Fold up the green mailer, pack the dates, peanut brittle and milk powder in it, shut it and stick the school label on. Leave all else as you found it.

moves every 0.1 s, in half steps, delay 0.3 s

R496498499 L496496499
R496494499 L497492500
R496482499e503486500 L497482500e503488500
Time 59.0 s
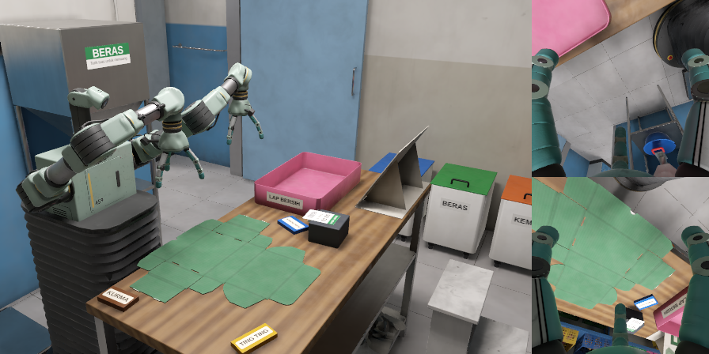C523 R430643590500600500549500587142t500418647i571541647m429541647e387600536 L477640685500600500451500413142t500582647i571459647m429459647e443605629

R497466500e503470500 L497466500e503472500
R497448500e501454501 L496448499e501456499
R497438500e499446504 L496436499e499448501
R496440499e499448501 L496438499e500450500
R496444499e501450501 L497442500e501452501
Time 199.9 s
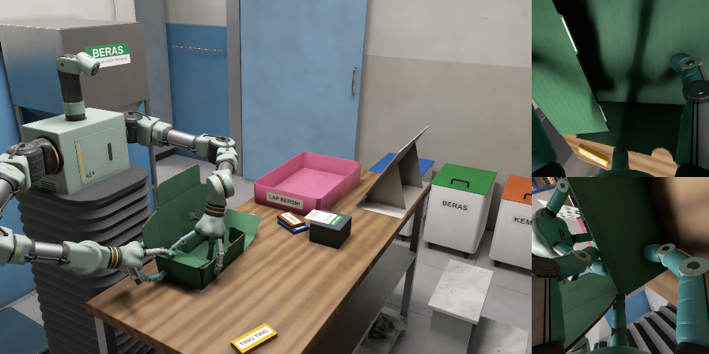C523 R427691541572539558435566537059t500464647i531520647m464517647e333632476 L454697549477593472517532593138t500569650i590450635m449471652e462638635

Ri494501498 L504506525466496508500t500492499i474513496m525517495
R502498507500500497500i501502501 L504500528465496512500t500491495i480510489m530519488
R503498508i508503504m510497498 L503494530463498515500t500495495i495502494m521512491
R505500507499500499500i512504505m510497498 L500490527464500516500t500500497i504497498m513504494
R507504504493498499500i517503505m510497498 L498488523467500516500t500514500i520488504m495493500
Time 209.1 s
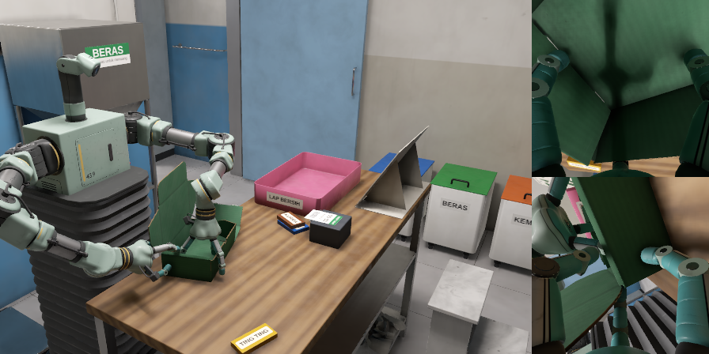C523 R429689545558538572428565524057t500463646i531518646m468519647e349619478 L455702554497599487523514596139t500583645i565467648m433462647e462634632

R500496508507502501500m501498500 L488500489496496502500t500495503i513482491m501499501
Lt500493504m503500502
L490500494496496502500t500492504i510482491m505501502
R505498510 Lt500491504m506501502
Rm502496499 Lt500490504i505484492m507502502
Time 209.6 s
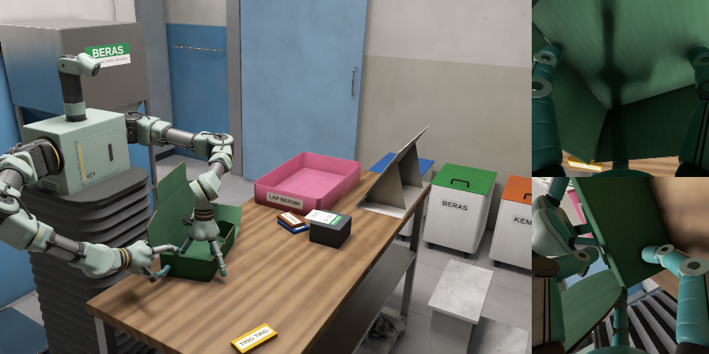C523 R428689544559537572428564527059t500463646i532518646m467520647e348619478 L454702553497599487522514597142t500587644i573464647m424457645e461634630

Ri499501501 Li504484492
Ri499501502m502495499 Lt500490503i503484492m504501501
Rm502495500 Lt500490503i502484493m503500501
Ri498501502 Lt500490503i501484494
R505502510501498499500m503495500 Lt500490504i500484495
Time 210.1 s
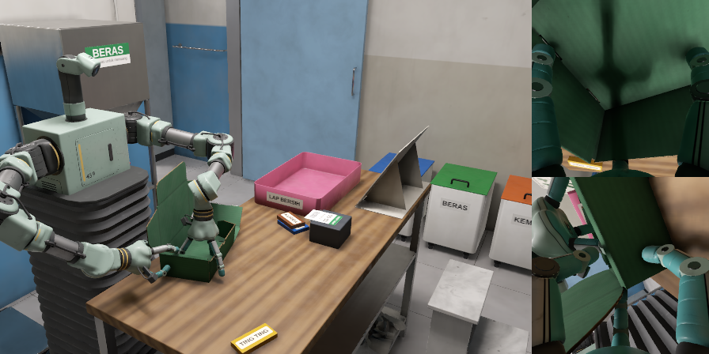C523 R428689544559537572427563527059t500463646i533518646m467520646e347619478 L454702553498599487522513597142t500585646i576460645m429459647e461634630

R506510511m503494499 Lt500490504i500485496m503499501
R506520511 Lt500489504i499485497
R505530512 Li498485497
R505536512i500504502m506496499 Li497485497
R503536511i501506502 L494502492496496502500
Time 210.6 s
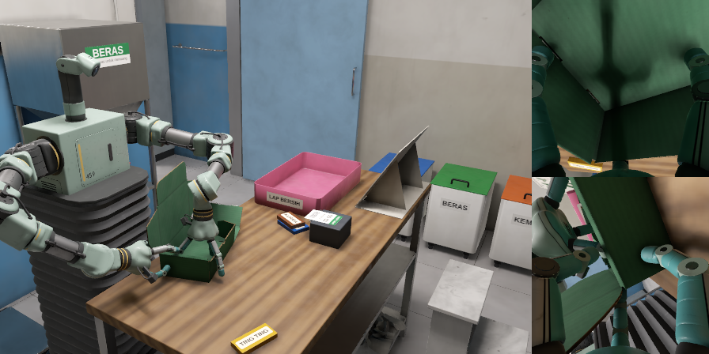C523 R428690544558537572427563526058t500463646i531517646m466519647e348619478 L454702553498599488522513597142t500583646i575458644m429459646e461633630

R505538512501500501500i501508503m508497499 L494506489499496501500i496486497
R506540511i502509503m508498499 L495512488503496500500
R508542509t500508500i503510503 L496516486507496498500t500493502i496486497m504499502
R509542511t500511500i504511503m506499499 L496520486508494497500t500496501i497485497
R509538511t500516499i502511502
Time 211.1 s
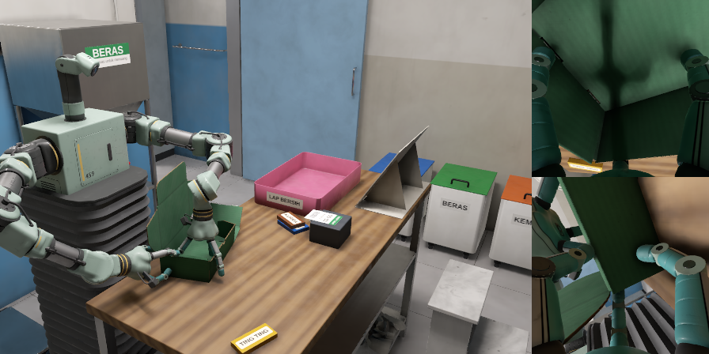C523 R428694544559535572430566526060t500457647i531512646m466516647e348624478 L453702553497599489522512597142t500580648i574459645m428459646e461633629

Rt500519499i500511502m505499499 Lt500498500i497484497
Rt500522498i499511501m505499499 Li496483497
Rt500524497i498511501m505499499 Lt500499500m505501501
Rt500526496i498511501m505499499 L498512490501494499500i496482497
Rt500527496i497510501 Lt500500501
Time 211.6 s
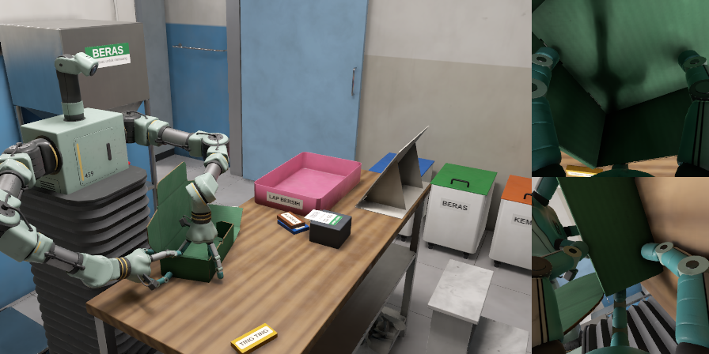C523 R428695544561533572432569526066t500451647i535516647m468517647e348627478 L453703552498600493523507597142t500578648i572461646m428458647e459633625

Rt500529495i496510501 Lm502500501
R505534510t500530494 L501510496t500501500i497481496
R503524508t500531494i495509500 L508508509497494497500i497480496m501500501
R502514504502500515500t500532493i495508500 L513504522494494498500t500502499e513498533
R502504504498498511500t500532492m505495499 L514500523492494500500t500503499i497481495m502501501
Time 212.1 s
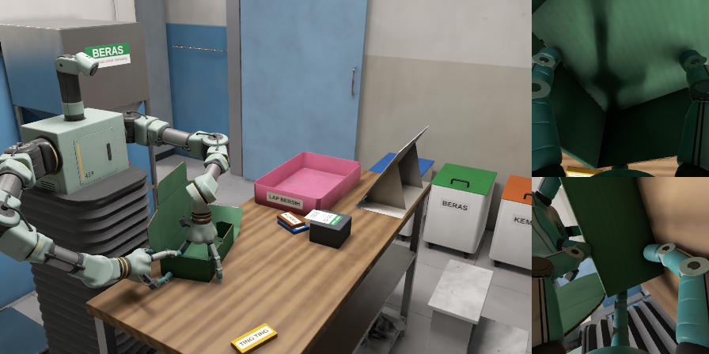C523 R428695544561533572433569526066t500454647i535519647m468520646e348627478 L453703552497600494523506597142t500579648i571461647m431459647e459633624

R500496503493494505500t500531491i494503499 L512496519487492502500t500504499
R497490503489492498500t500529491i494499499 L509494511485494502500t500503498i498491496m500501500
R496486502488494495500i495496499m505491499 L506492508485496502500t500503498i499494497m498500499
R495490503t500519493i497495499 L503494505i500497498
R497498503497498500500t500512495i500494500m505490499 L502496504i501499499
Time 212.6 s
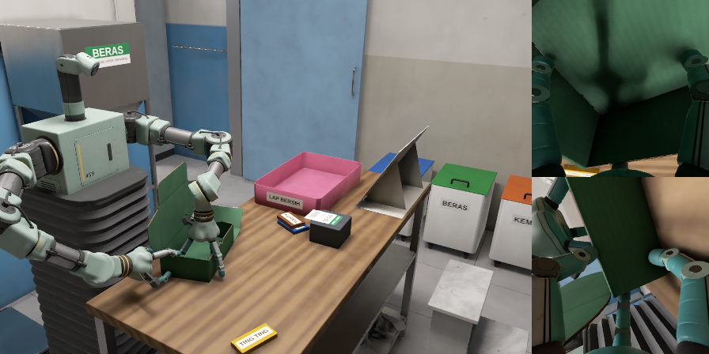C523 R429693544560534572432569523063t500464647i532528648m469525647e348624478 L455702555498600492522508597142t500581647i568449645m431459647e461632629

R497502503t500507497i500498500 Lt500500501i502502501
Rt500503498i501497500m504489498 Li502503501
Rt500500499i503496500m503489498 L500500503497498500500t500499501i501504502
Rt500498500m503488498 Lt500498501i500505502
Rt500496501m502490498 Li501508502
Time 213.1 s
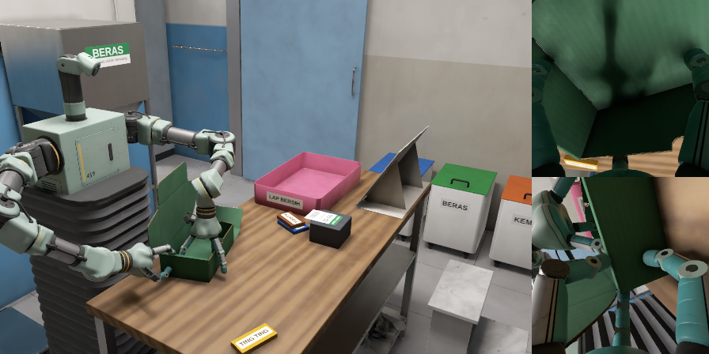C523 R429691544559536573434573517048t500478643i529522647m470523647e348621478 L455701556497599486521514597142t500583646i568447644m430459647e463633634

Rt500495501 Li502508501
Rt500495501 L499500504
Rt500494501m501496499 Li501503500
Rt500494502m500498500
Rt500495502m499499501
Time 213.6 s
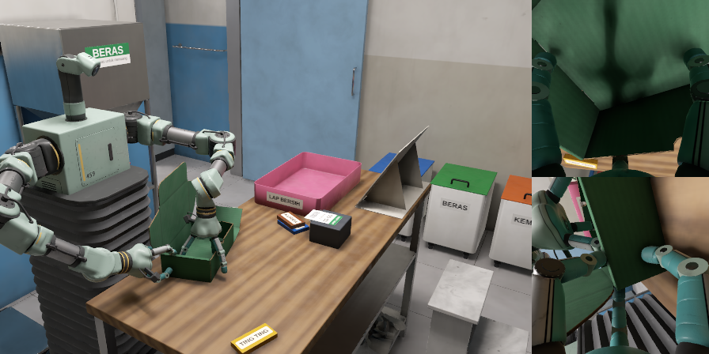C523 R428691544558536573433572517050t500472645i532518647m470514646e348621478 L456701556497599486521514597142t500583646i570456647m429459647e463633634

Rt500497501m499500501 Lt500498500
Rt500498500m499501501
Rm499502501
Rm499503500 Lt500498501
Rm499504500
hold
Rm499503500
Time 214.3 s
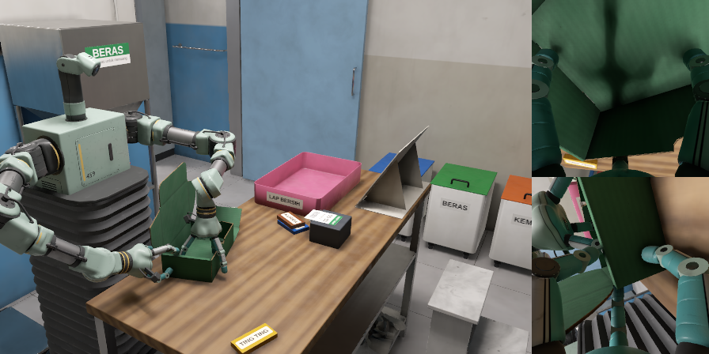C523 R428691544558536573433572517056t500463647i532518647m469514647e348621478 L456701556497599486521514597142t500583646i571459647m429459647e463633634

R499496501t500496500i504503500m496504500 L497502503499500501500
R496494499t500499500i502501500m499501500 L496504502499502501500t500497501
R494490495501504499500t500496500i504503500m497502500 L495506503499506501500
R492488488503506497500i502501500 L492506503497508500500
R487488472501512499500 L492508503497510500500
R480490453500522503500 L490508505496510502500
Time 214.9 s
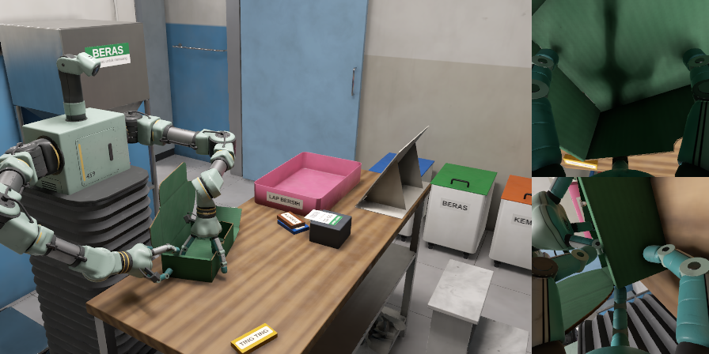C523 R428691543558536573433572517063t500461647i534520647m466519647e348621478 L455701556497599486521514597142t500583646i571459647m429459647e463633634

R475492435499530507500 L493508502496510502500t500496502
R473494425498536509500t500501500 L494508500496510502500
R467492425498536509500 L494508492496512502500t500495502
R460486427496538510500 L496508483496516502500
R452478431496540510500 L496508475496520502500m503499501
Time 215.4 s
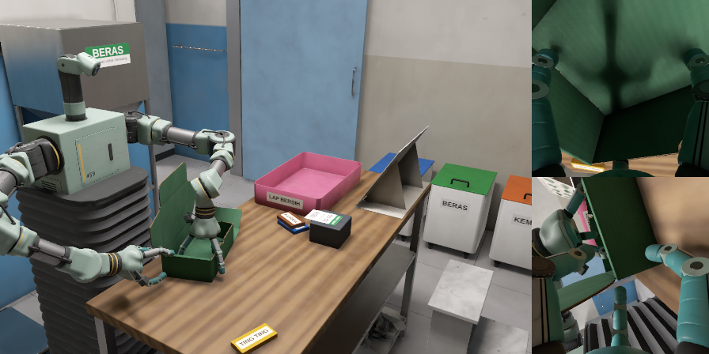C523 R425689535567536565435572526067t500458647i536521647m464520646e337621476 L454702556496599487527513595142t500583646i571459647m427459646e463632633

R444474434495542512500t500501500i499499500m501500500 L494506471494524500500
R445470438494540513500t500503499i496497499m504498499 L494506471494526500500t500493503m503500502
R454468443491534516500t500512497i485491496m515491496 L493506469494526500500t500492503m503500502
R491462459487522521500t500505499i494497499m505497499 L494506473496524502500
R537460482482506527500t500512498i486492496m514492496e551448491 L496506478496522502500
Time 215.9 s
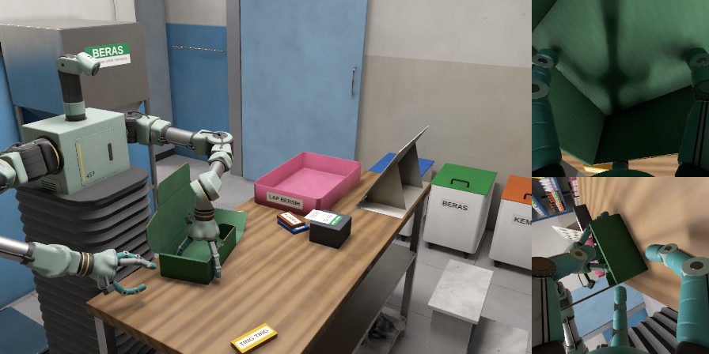C523 R416686517580543541441568544066t500459647i536521647m464520646e312623476 L453702553494599488537513592142t500585646i571459647m428459646e461632629

R571456502478494531500t500495502i507504502m494504502e604432485 L499506486496516502500t500491503m503501501
R584456511478488534500e627430490
R564464512483490528500e603444498 Lt500491503
R535478509491494516500e561470501 L499506499m501500500
R509492505 Lt500492503
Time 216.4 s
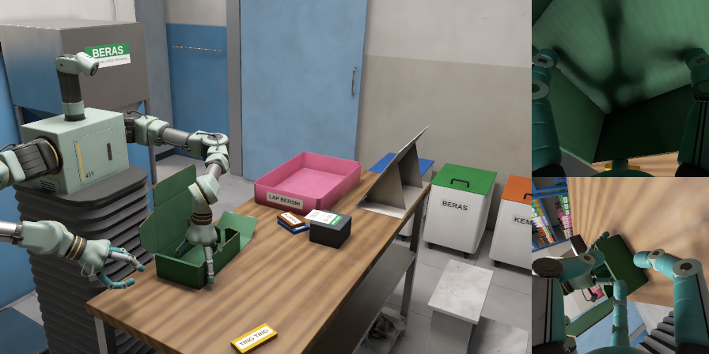C523 R417679508576560524436563545040t500470645i523513644m477514644e310617476 L452702547493599489551513585142t500584646i571459647m429459647e459632623

Lm499500499
hold
Lm499499499
L499506501t500491504m499499500
Lm499500500
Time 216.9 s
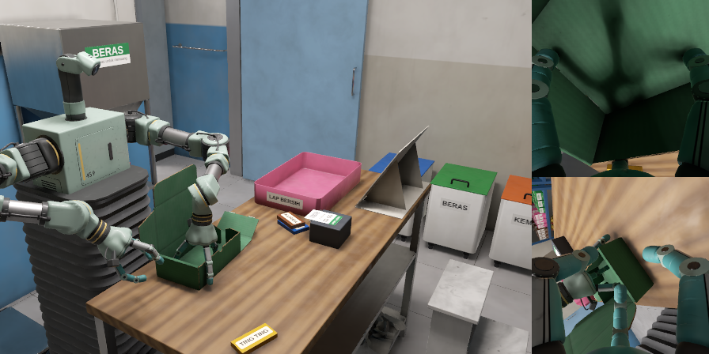C523 R425675510567571523427557537059t500463647i533519646m468519646e322610476 L452702546493599490552512585142t500583646i571459647m431459648e458631622

R500496506 Lm499500500
Lt500491503
hold
hold
R513498522495490512500t500504500i496498500m503498500e543492503 L506486511489490506500
R527498542492482525500t500507498i491495498m508495498e581474508 L514464520484482509500t500491502i496502500m504502500
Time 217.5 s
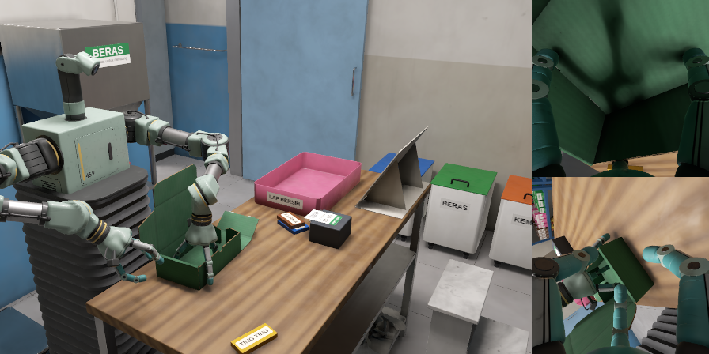C523 R425675510567571523427557537059t500463647i533519646m468519646e322610476 L452702546493599490552512584142t500583647i571459647m429459647e458631622

R539498559488474535500t500503500i498499500m502499500 L522432533479480511500t500488500i490506500m510506500
R542498564488472538500t500507499i491495498m508495498 L526408540481486510500t500494498i490506500m510506500
R540498563489472536500t500498501i502501501m498501501 L524394543484492509500t500495498i491505500m509506500
R538498563488472535500 L524396545485496511500t500496499i491505500m509506500
R537500560488474535500 L531414565486500509500t500495500i491505500m510505500
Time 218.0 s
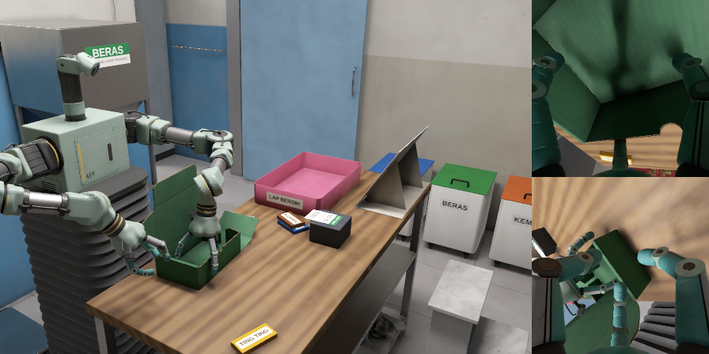C523 R429675516553581526415547526048t500468646i528516646m472516645e333606477 L455695550490598481543521588129t500571648i563463647m436463647e461631630

R540502563488474535500 L539436591486502506500t500494500i491505500m510505500
R542504573486478533500 L546452611488502505500t500493500i491506500m510505500
R545506585482482529500 L548456618489504503500t500492500i491506500m510506500
R544510601475488526500 L548458618490504505500t500492500i490506500m510506500
R540520608471494520500 L545464618489504506500t500492500i490505500m510506500
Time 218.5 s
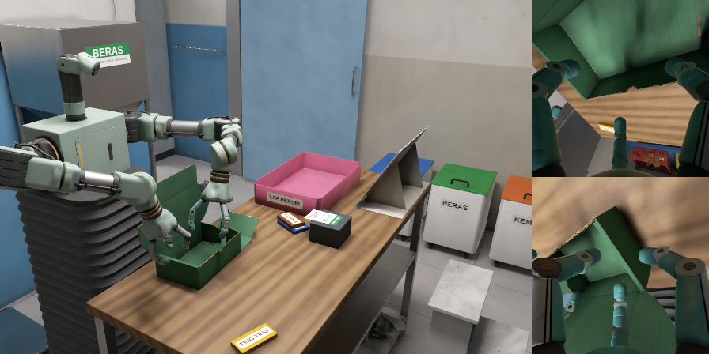C523 R438676530522594526403522503051t500466647i529517646m471517646e361597487 L462676564485594470540534585102t500563647i550471647m451471647e466623649

R529548590471500514500 L544478619489502506500t500492500i490506500m510506500
R516580560477502511500e589526590 L541490622489500506500t500492500i489506500m511506500
R507604531482500508500 L540498621489500506500t500489500i489506500m511506500
R502606515488500505500 L540500621489500506500t500488499i489506499m510506499
R499588507492500503500 L540500621489500506500t500487499i495503499m505503499
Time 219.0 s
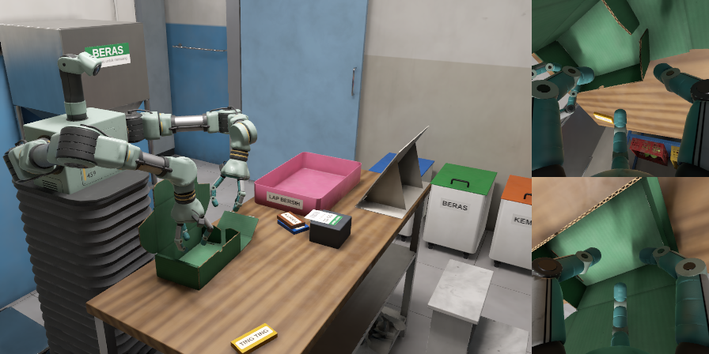C523 R446683551503600508400504494052t500466647i529517646m471517646e389592510 L473668590481590462540543581071t500550647i535480647m466480647e466622678

R497566503 L536500615489500506500t500487500i495503500m504502500
R497550500499500499500 L522506584t500494500i499501500m501501500
R496544499 L504512547t500491497i485508495m514509495
R494534498 L494516519t500497500i499501500m501501500
L494518510t500493498i493504497m507504497
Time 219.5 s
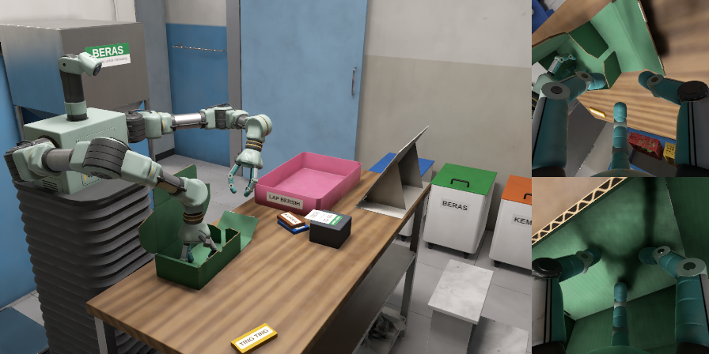C523 R448703554499600500400499494052t500466647i529517646m471517646e400603520 L482669617476585453538552577041t500531647i524486647m477486647e458625702

Rt500502500i497498500m502498501 L496520510500500500500t500486495i486508492m514508492
Rt500507499i492495499m508495499 L495520512t500501501i505497502m495497502
Rt500512497i485491496m514491496 L492520512
Rt500514496i482489494m518489494 L492518512
Ri487491496m513491496 L492518512
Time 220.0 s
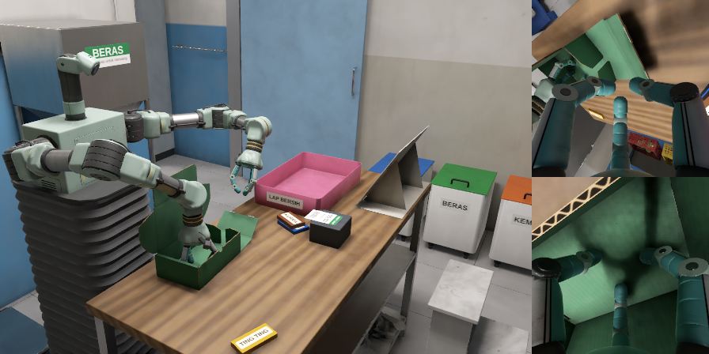C523 R448704554501600500400501494052t500467646i529518645m471518645e401605520 L481673623476585453538553576011t500518643i510494641m490494641e455627707

Rt500504501i499499501m501499501 L489516512
Rt500489505i516509506m484509506 L487514512
Rt500487506 L487514512
Rt500487505i517510505m484510505 L492510509
Rt500488505i516510505m485509505
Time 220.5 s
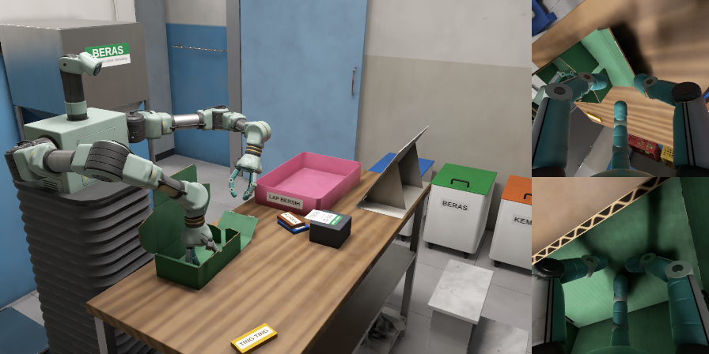C523 R450705554504600500400504494023t500475642i514508641m485509641e401605520 L480677626476585453538553576036t500526647i523487647m478487647e453628711

Rt500489504i515510505m485509505
Rt500488504i515510505m485510505
R500500497500500500500i515510505m485510505
Rt500487504i516511505m484510505
Rt500489503i515510504m485509504
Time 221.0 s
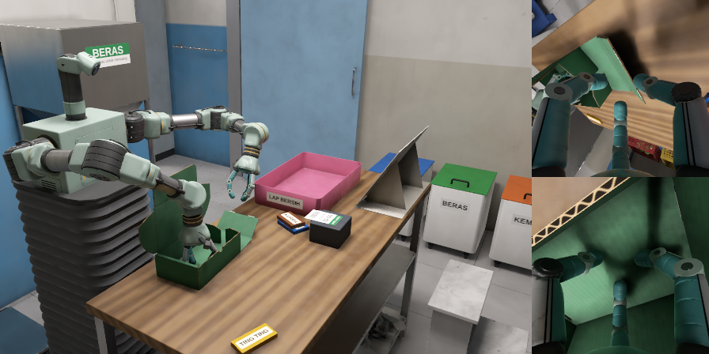C523 R448704554503600500400503494042t500469646i525514644m476514644e400605520 L479679628476585453538553576036t500526647i523487647m478487647e452629712

Rt500504499m488506502
Rt500508497i511504501m489504502
R490514499t500508497i509503501 L494496500
R483534495500500503500i507502501m492502502 L493498502
R477548493500500506500i504501501m493502502e505546491 L490502505499500499500
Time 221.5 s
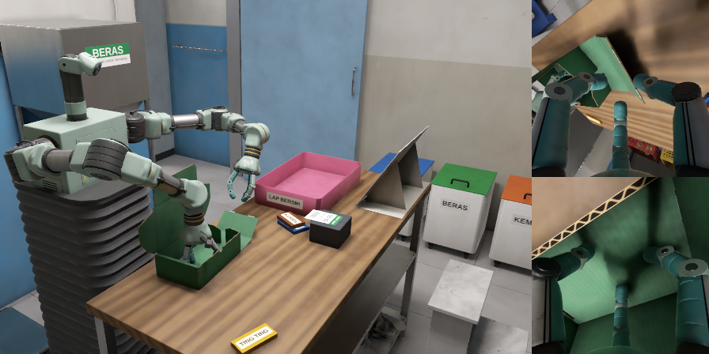C523 R449703554503600500400503494062t500460649i533521648m467521648e400604520 L479680628476585453538553576036t500526647i523487647m478487647e452629712

R477550493i503500501m494502502 L489508509
Ri502502502m495504502 L491514510
Ri501504502 L494518510
Rt500501500i500504503m496506503 L493526507
Ri499504503m497506504 L494544500499500501500
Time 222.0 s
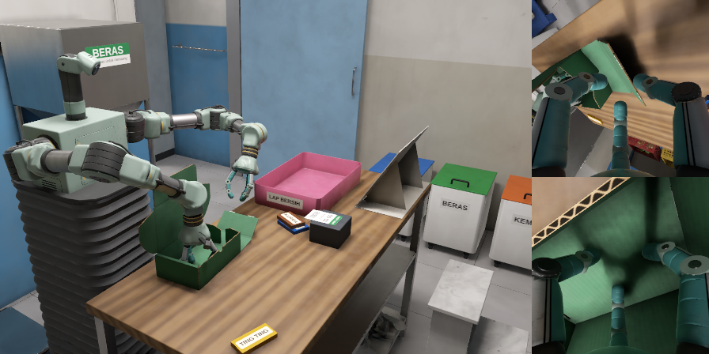C523 R448704554501600500400501494057t500465646i535516646m466515646e400606519 L477680629477585452538553576036t500526647i523487647m478487647e451629714

Ri498505503m498507504 L494564492495500503500
Ri497505503m499507504 L495574488493500505500
Ri496505504 L493570483490500505500
Rt500501501i494505504m500508505 L487548472485500508500
Ri493505504m501508505 L481526459478500510500
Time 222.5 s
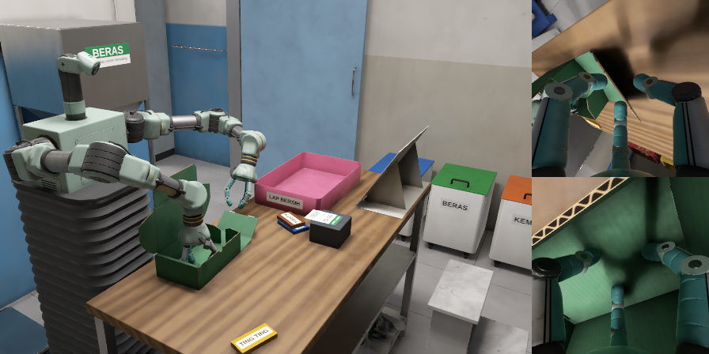C523 R448704554501600500400501494057t500466646i535516646m466515645e400606519 L476690630476583450537555574036t500526647i523487647m478487647e449633715

Ri493506503m503508504 L477514450475500513500
Ri492506503 L477510453477500511500
Rt500500499i492506502m504509503 L485506468485498508500
Ri491506502m505509503
Ri490506501m506509502
